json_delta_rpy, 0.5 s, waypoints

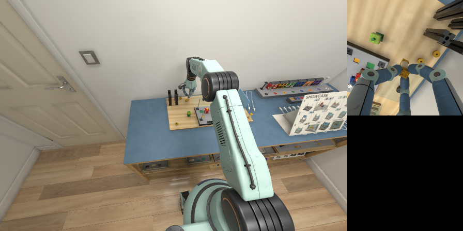R 683 -1 148, 0 0 -100, 100 -7 0, 13, tips 0 -15 146, 13 7 147, -13 7 146. Base. Head -7 53. Camera 42 201 764, 60 -8 -80, -13 -99 0

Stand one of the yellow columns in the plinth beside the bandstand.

{"arm": {"position": {"x": -101.8, "y": -70.9, "z": 39.3}, "rotation": {"roll": 0.0, "pitch": 0.3, "yaw": -0.5}, "grip": 0.00, "thumb": {"thumb_x": 0.0, "thumb_y": 11.2, "thumb_z": -5.8}, "index": {"index_x": -17.6, "index_y": -8.4, "index_z": -10.3}, "middle": {"middle_x": 17.0, "middle_y": -7.0, "middle_z": -9.0}}, "base": {"forward": -0.1, "left": -0.1, "turn_left": 0.0}, "head": {"pan": -0.3, "tilt": -0.6}}
